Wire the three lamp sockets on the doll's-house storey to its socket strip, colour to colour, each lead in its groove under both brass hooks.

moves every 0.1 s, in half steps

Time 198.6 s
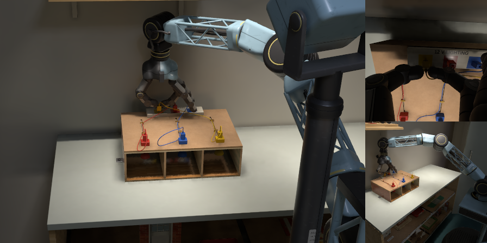C527 R485708689500600509599499513007t500484658i530609669m500514660r470609669e572632606

R500504504512500503500
R500506504514500501500
R500506504514500501500
R500506504512500501500
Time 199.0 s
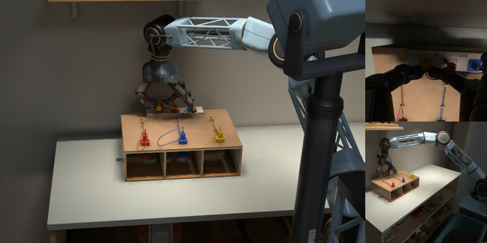C527 R485708690498598519599500513007t500483658i530609669m500514660r470609669e575627604

R500508504m500496499
R500510504i500499500r500499500
Rt500503499i500498501r500498501
R500510502500500500500i500497501r500498501
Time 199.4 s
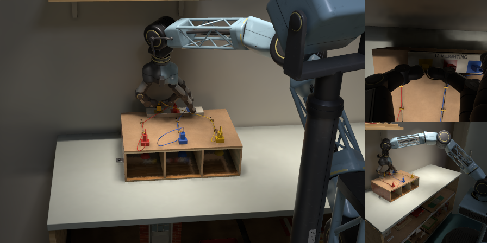C527 R485708691497598522599500513007t500483657i530608669m500513659r470608669e575626603

Ri500498502r500498501
hold
Rm500495498
R500512502i500502498r500503499
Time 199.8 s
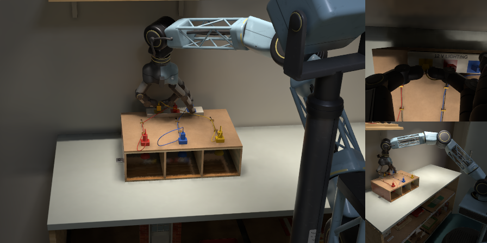C527 R485708691497597522599500513007t500483657i530607671m500514659r470606670e575626603

R500514502500500498500i500504497r500505497
R500518502i500506496r500505497
R500520502500500496500i500505497r500504497
R502520502i500503498
